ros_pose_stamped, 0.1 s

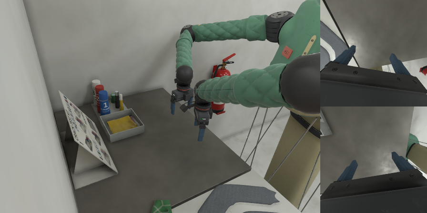R 593 -159 160, 0 0 -100, -93 -38 0, 100. L 576 68 193, 0 0 -100, -17 -98 0, 100. Base. Camera 915 818 838, -17 -82 -55, -98 18 3
right_pose: {position: {x: 0.5932, y: -0.1594, z: 0.1604}, orientation: {x: -0.830, y: 0.557, z: 0.003, w: 0.001}}
right_gripper: {position: 0.1003}
left_pose: {position: {x: 0.5757, y: 0.0675, z: 0.1927}, orientation: {x: -0.996, y: 0.087, z: -0.001, w: 0.001}}
left_gripper: {position: 0.0995}
base: {forward: 0.0000, left: 0.0000, turn_left: 0.000}

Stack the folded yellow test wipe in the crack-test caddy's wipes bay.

finished: true
